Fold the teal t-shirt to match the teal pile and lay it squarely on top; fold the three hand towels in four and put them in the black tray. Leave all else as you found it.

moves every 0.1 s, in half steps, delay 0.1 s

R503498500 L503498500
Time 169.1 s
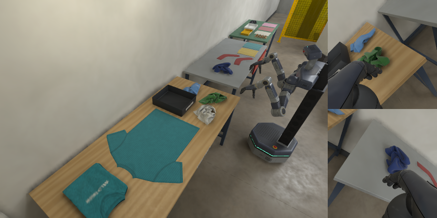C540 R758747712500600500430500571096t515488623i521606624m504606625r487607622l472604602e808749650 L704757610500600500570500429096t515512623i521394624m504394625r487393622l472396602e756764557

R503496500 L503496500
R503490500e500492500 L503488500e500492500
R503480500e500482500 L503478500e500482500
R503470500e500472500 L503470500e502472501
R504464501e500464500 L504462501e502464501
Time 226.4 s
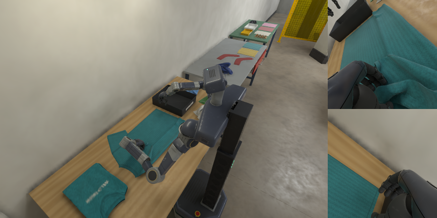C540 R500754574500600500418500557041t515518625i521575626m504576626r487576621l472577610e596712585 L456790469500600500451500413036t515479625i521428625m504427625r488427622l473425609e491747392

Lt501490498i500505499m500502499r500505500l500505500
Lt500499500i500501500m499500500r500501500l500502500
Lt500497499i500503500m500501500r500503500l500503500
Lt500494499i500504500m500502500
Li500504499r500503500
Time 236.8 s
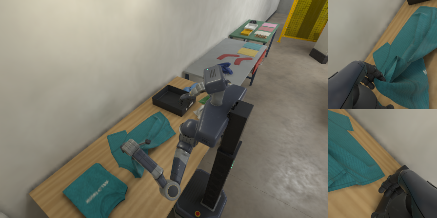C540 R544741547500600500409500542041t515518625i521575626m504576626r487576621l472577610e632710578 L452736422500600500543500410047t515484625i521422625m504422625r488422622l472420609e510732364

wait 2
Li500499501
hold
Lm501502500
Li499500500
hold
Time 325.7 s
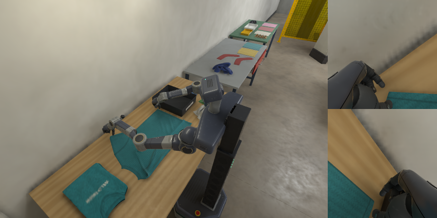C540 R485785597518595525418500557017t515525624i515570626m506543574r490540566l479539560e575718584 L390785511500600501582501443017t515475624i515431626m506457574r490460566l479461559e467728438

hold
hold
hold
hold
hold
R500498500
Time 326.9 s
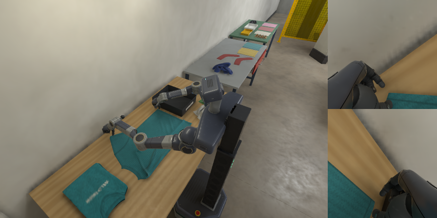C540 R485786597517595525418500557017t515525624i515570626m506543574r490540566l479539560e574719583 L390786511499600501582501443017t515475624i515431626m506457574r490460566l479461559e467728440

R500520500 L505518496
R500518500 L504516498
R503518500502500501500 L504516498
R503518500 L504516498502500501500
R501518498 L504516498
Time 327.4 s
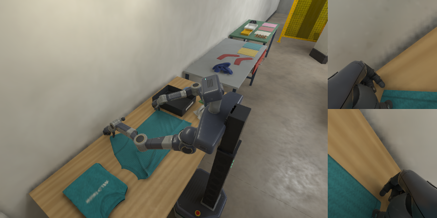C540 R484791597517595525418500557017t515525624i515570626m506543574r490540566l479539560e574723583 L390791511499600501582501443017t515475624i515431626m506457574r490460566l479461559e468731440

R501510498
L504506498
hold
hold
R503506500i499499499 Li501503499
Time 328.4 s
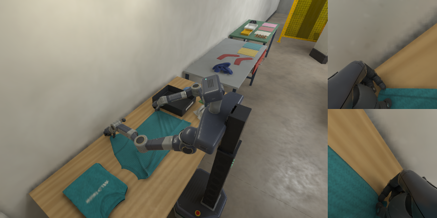C540 R485794597517595526418500557000t515539620i517553621m506543572r490540564l479539557e574725583 L391793510498600501582502443010t515472624i516436625m506457574r490460566l479461559e468733439

R505500496t502512496i502489496m500500499r500501499l500500499 L506506495t504466485i506531484r500500497
R507502498t505530486i506472485m500500497r500500497 L508502496t504469485i505527485m500500497r500500497l501500497
R508502496t505530485i506472484m500500497l501500497 L508500496i505525486m500500497r500500497
R509500494t505525487m500500497r500500497 L509500494m500500497r500500497l501499498
Rt506526486m500500497l501501498 L509500494t504471485i505527485m500500497r500500497l500500498
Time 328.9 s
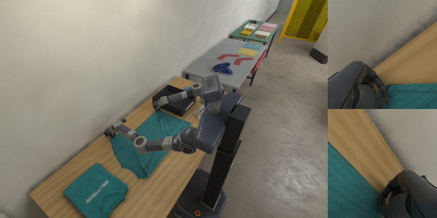C540 R486794596517595526418499557000t513544620i517551621m506543570r491540563l479539556e575725583 L392794510498600502582502443000t516460621i517446622m507457570r490460562l479461556e468733437

Rt507527485i506474485m500500497r500500497l500500498 Lt504470484i505528484m500500497r500500497l500500498
R501500498m500500497r500500497l500500498 Li506529483m500500497l500500498
Rt507527485i506473484m500500497l500500498 Lt504469484m500500497r500499498l500499498
Rt508528485m500500497r499501498l500501498 Li506530483m500500497r500499498l500499498
Ri506473483r499501498 Lm500499498
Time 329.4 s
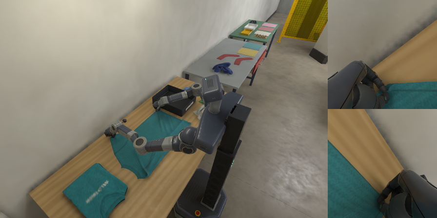C540 R487794596517595526418499557000t512544620i517550622m507543566r491540559l479540553e575725583 L393794509498600501582502443000t515460622i517447623m507456565r490460558l479460553e467733435

Rt508529485m500501498l500501499 Lt505468483i507531482m500499498r500499499l500499499
Ri506472483r500501499l500501499 Lt505466482l500499499
Rt509529484m500501499 Li507531481r499499499
Ri506472482r500502499 Lr499499499
Ri506471482 Li507532480
R504496498t510529484e497492500 L502492497t505466481r500499500
R504490498 L505480496498500499500
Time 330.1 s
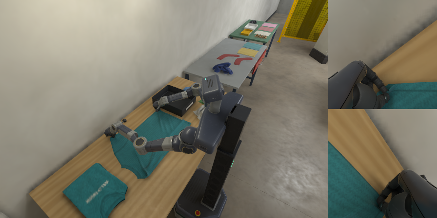C540 R487794596517595526418499557000t510545621i518549623m507545563r490543556l478541551e575725583 L393794509498600501582502443000t515460623i517447624m507455563r490458556l478458551e467733435

R504486498t509527485i505473483 L506472495e494482498
R505484496t509518490i503487491 L508468496
R505484496t510521488i504485490 L506468495498500499500
R504484498t506489507i497514508m500498512r500497510l501498509 L505474496
Ri497514508 L504484498
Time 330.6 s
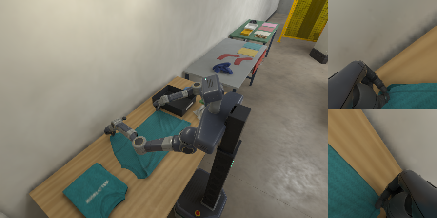C540 R488790595517595526418499557000t509553618i519538618m507545563r490543557l478541551e576722584 L394786508499600500582500443000t515461623i517447624m507455563r490457556l478458551e466729433

Rt507494504i499508504m499500509r500499507l500499506
Rt509512495i502490495m500501500r500501500l500500499
Rt509506498i501495498m500500497r500500497
Rt507497502i500505502m500500497r500500497l501500497
Rt506494503i500508504m500500497r500500497
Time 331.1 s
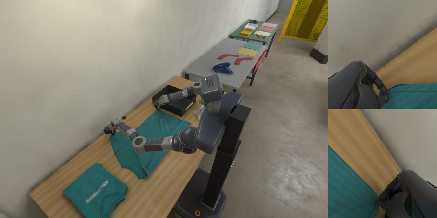C540 R488790595517595526418500557000t508551620i519541621m506544572r490540563l479539557e576721584 L394785508500600500582500443000t515461623i517447624m507455563r490457556l478458551e466728433

Rt505495502i500507503l500500498
R500496500498500503500t505493502i500507503r500500499l500500499
R498494499495500504500t505493502i501507502m500500502r500500502l500500502
R497494498492500504500t504484503i500516503m500499505l500499503
R496494499491500506500t504491503i500513504r500500502
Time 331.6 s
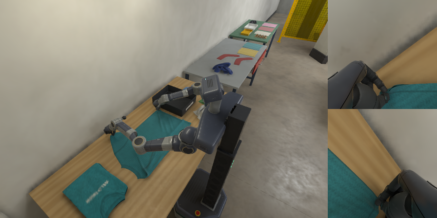C540 R487789595515596523418500557000t509548621i519545624m506544571r490540563l479539557e577722584 L394785508500600500582500443000t515461623i517447624m507455563r490457556l478458551e466728433

R496494499494500505500t504485502i500516503r500500502l500500502
R497496500494500505500t502497500i500505500r500500502
R497494500492500504500t501491500i498510499r500500502
R496494499492500504500t501500501i499505500
R496494499492500507500t501493501i498510499
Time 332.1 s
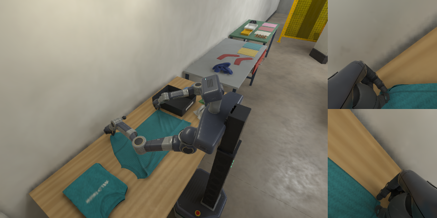C540 R485788595511598516418500557005t513532623i518560627m506543574r490540566l479539559e579723584 L394785508500600500582500443000t515461623i517447624m507455563r490457556l478458551e466728433

R496494499492500507500t501490501i498511499
Ri498509499
hold
Rt501498500i499501499
hold
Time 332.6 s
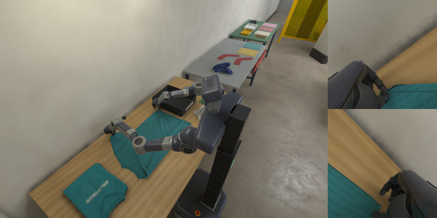C540 R484788595508599512418500557021t514522625i516572626m506543574r490540566l479539559e580724585 L394785508500600500582500443000t515461623i517447624m507455563r490457556l478458551e466728433

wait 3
R504500498
hold
R502498497
hold
R501498498
R501502498
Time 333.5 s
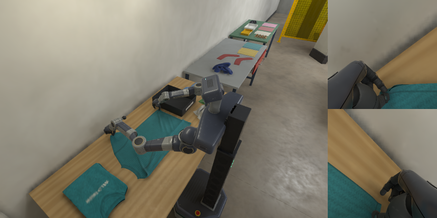C540 R484788594508599512418500557021t515522624i515572625m506543574r490540566l479539559e580724585 L394785508500600500582500443000t515461623i517447624m507455563r490457556l478458551e466728433

R502510497499500502500
R504516495
R505518496497500500500
R504518498e498504499
R503518500
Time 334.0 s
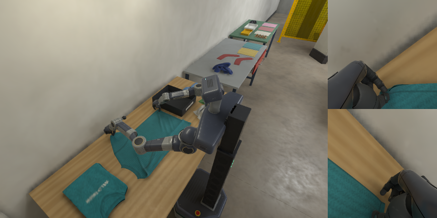C540 R485790594507599511418500557021t515522624i515572625m506543574r490540566l479539559e581726584 L394785508500600500582500443000t515461623i517447624m507455563r490457556l478458551e466728433

R501512498
R501506498
hold
hold
R504504498t501502500
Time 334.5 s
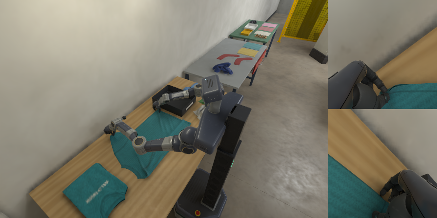C540 R485793594507599510418500557021t514521624i515572625m506543574r490540566l479539559e580726584 L394785508500600500582500443000t515461623i517447624m507455563r490457556l478458551e466728433

R505504496t501507499i500495499m500500499r500500499l500500499
R508504496t501504500i500497500m500501500r499500500l500500501
R508502496t501504500i499497500l500500501
Rt501503501m500500501r500500501
R505502496t501503500i500497500
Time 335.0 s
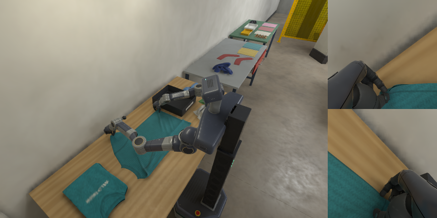C540 R486793593507599510418501557015t514526624i515569625m506544574r490540566l478539560e581726584 L394785508500600500582500443000t515461623i517447624m507455563r490457556l478458551e466728433

R508504496t501503500
Rt501504500i500497501
R505504496i500497500
R506504495t500504500i500495500
R509504494t500504500i500494500
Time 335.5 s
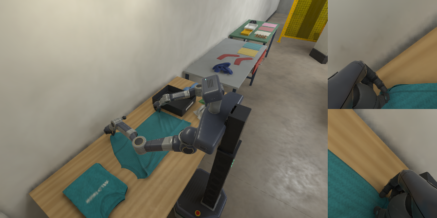C540 R487793592507599510418500557008t514531624i515565625m506543575r490540566l478539560e582726585 L394785508500600500582500443000t515461623i517447624m507455563r490457556l478458551e466728433

R509504494t501504500
Rt501503500i501494500
Rt501503501i501494500
R504504498t501504500i501493499
Rt501505500i501493499
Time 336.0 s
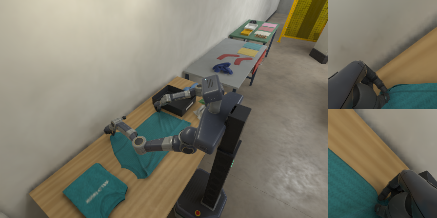C540 R488793592507599510418500557000t514536625i516557626m506543575r490540566l478539560e583727585 L394785508500600500582500443000t515461623i517447624m507455563r490457556l478458551e466728433

Rt501506499i501494499
R503504500t501506500
Rt501501500i501495499
Rt501501499i501494498
hold
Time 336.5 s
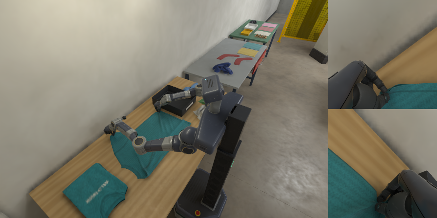C540 R488793592507599510418500557000t514538626i517553626m506543575r490540566l478539560e583727585 L394785508500600500582500443000t515461623i517447624m507455563r490457556l478458551e466728433

Rt501509497m500500499r500500499l501500499
Rt502516496i502489496m500500497r500500497l501500497
R505496496t503522493i503482493
R507488498m500500497r500500497l501500497
R507480498i503481492m500500497r500500497l501500497
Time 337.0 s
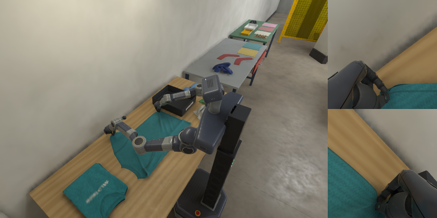C540 R488793591507599510418500557000t514540625i516553626m506543572r490540564l479539557e583726585 L394785508500600500582500443000t515461623i517447624m507455563r490457556l478458551e466728433

R505478496t502518493m500500497r500500497
R502486497m500500497r500500497l500500498
Rm500500497r500500497l500500498
R501498498m500500497l500501498
Rm500500497r500501498l500501498
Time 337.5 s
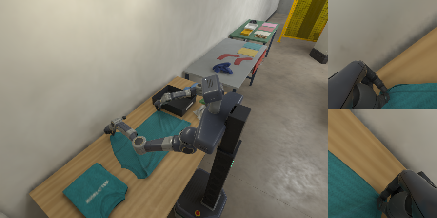C540 R489790591507599510418500557000t512543624i517551625m506544567r490540559l479539553e584725585 L394785508500600500582500443000t515461623i517447624m507455563r490457556l478458551e466728433

Rm500500497
Rt504517494
R498488499498500503500t504511496i502489496m500500501r500500501l500500501
R496478499496500505500t503503498i500498498m500500506r500498503l500500503
R493474500495500504500t502487500i499513500r500500505l500499507e497488500
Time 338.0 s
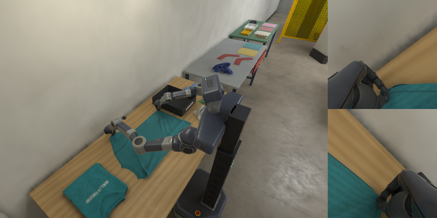C540 R488789591506599509418500557000t513542624i517551625m506543564r491540558l479540552e584725585 L394785508500600500582500443000t515461623i517447624m507455563r490457556l478458551e466728433

R493476500495500504500t502486500i499514500m500500506r500500505e497488500
R496484499i499512501m500500506
Rm500499503r500500502
Ri499502500m500500502r500500502
R503498500
hold
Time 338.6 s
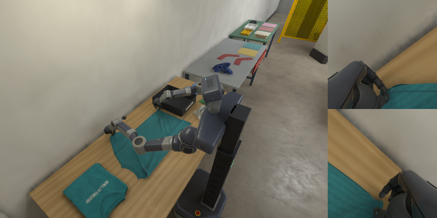C540 R486784591504600506418500557011t515528624i515566626m507543574r491540565l479539559e584723586 L394785508500600500582500443000t515461623i517447624m507455563r490457556l478458551e466728433

Rt500496501i500506501m499500504
R501498498t499484503i501518503m499504521
Rt500470501i504529501m498525542
Rt500467498i507531497m499549544
Rt501476496i506521495m500556525
Ri505510497m502534506
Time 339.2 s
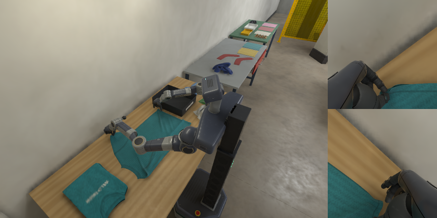C540 R487784591504600506418500557054t515505627i517591628m504557610r491540565l479539559e584723586 L394785508500600500582500443000t515461623i517447624m507455563r490457556l478458551e466728433

Rm502517500
Rm501506500
hold
Rt500503501i500497501m500498499
R501500498
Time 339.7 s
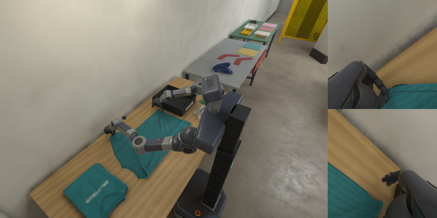C540 R487784591504600506418500557096t515488623i524606624m506606626r491540565l479539559e584723586 L394785508500600500582500443000t515461623i517447624m507455563r490457556l478458551e466728433

R501502498499500502500t500506501i500494501m500498500
Rt500505501i500496501m500499500
R503500500t500509502i500495501m500496501r499501499l500500499
R503500500t499504500i500495500m500494500r499501501l500500501
R503502500497500500500t499503500
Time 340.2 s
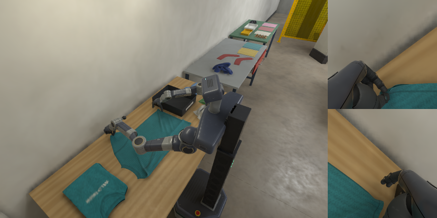C540 R487784591503600506418500557087t515497625i524598626m506601625r490540565l478539559e585723586 L394785508500600500582500443000t515461623i517447624m507455563r490457556l478458551e466728433

Rt500501499i500497499m500495500r500500501
Rt500503500i500496500m500495500
R501502498t500504500i500495500m500495500
Rt500504500i500494500m500495500
R501502498t500504500i500495500m500495500
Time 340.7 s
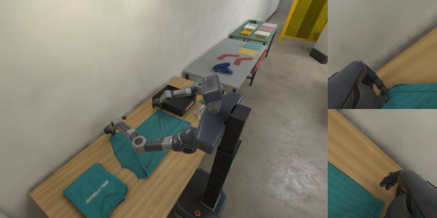C540 R487785591503600504418500557074t515502625i524590625m506592625r490540566l478539560e585724586 L394785508500600500582500443000t515461623i517447624m507455563r490457556l478458551e466728433

R503502500499500502500t500506500i500495500m500492500
Rt500509500i500495500m500495500
R503500500t500506500i500495500m500495500
R501502498i500495500m500495500
R501502498499500502500t500506500i500495500m500492500
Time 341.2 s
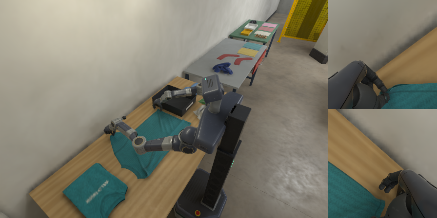C540 R487786591503600504418500557057t515511625i524582625m506584625r490540566l478539560e585724586 L394785508500600500582500443000t515461623i517447624m507455563r490457556l478458551e466728433

Rt500509500i500495500m500495500
R503500500t500503500i500495500m500495500
R501500498t500503500i500496500m500496500
Rt500503500i500498500m500498500l501500499
Rt500502500i500499500m500499500l501500500
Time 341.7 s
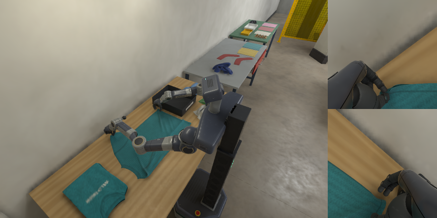C540 R487786591502600503418500557043t515517625i524575625m506575625r490540566l478539560e586725586 L394785508500600500582500443000t515461623i517447624m507455563r490457556l478458551e466728433

Rt500504499i500497500m500497500l500500499
R503500500t500500499i500499500m500499500l500499500
R507508498t500499500l500499500
R510516493499500502500i500501500m500501500l501500500
R512520491499500504500i500501500l500501500
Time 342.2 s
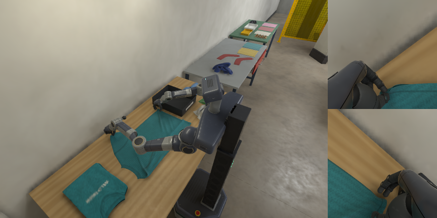C540 R487788591502600503418500557039t515519624i524573625m506573625r490540566l479538560e586726586 L394785508500600500582500443000t515461623i517447624m507455563r490457556l478458551e466728433

R510520493499500504500
R505522496e501510498
R501522498e494506498
R501514498
Rt500501500
